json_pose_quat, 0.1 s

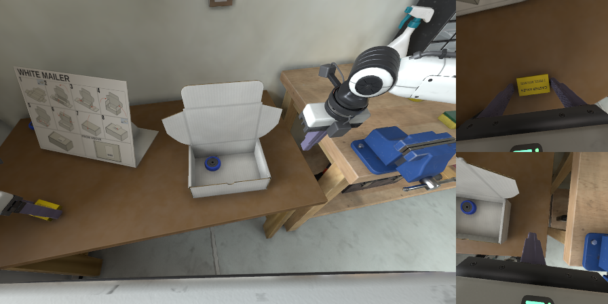R 474 -241 162, 21 2 -98, 10 -100 0, 0. L 351 579 16, 15 -4 -99, -27 -96 0, 102. Base. Head -1 53. Camera 144 -2 571, 60 -1 -80, -2 -100 0
{"right": {"position": [0.474, -0.241, 0.162], "rotation": [0.004, -0.993, -0.049, -0.104], "gripper": 0.000}, "left": {"position": [0.351, 0.579, 0.016], "rotation": [0.009, 0.987, -0.138, 0.077], "gripper": 0.102}, "base": [0.000, 0.000, 0.000], "head": [-0.022, 0.924]}

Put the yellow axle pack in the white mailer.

{"left": {"position": [0.350, 0.579, 0.016], "rotation": [0.009, 0.987, -0.138, 0.076], "gripper": 0.098}}
